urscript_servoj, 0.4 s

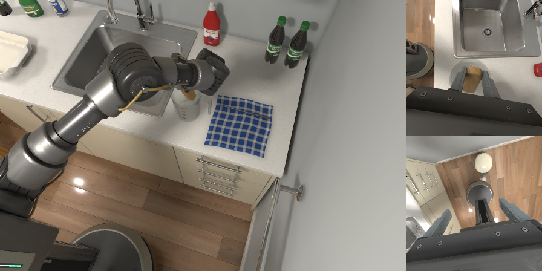R joints 159 -3 -120 99 -39 62 -157, 386 19 1349, 0 0 -100, 0 -100 0, 110. L joints -50 136 -25 71 -57 48 74, 287 761 1109, -53 14 -83, 25 97 0, 35. Torso joints 819. Camera 565 207 1960, -15 40 -90, 95 31 -2
servoj([2.7692, -0.0555, -2.0860, 1.7202, -0.6803, 1.0888, -2.7334]) # right
rq_move(0) # right
servoj([-0.8721, 2.3806, -0.4358, 1.2395, -0.9931, 0.8427, 1.2838]) # left
rq_move(174) # left
set_torso([0.819])

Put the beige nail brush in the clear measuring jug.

servoj([-1.0136, 2.3114, -0.3203, 1.2106, -0.9351, 0.7675, 1.3673]) # left
rq_move(197) # left
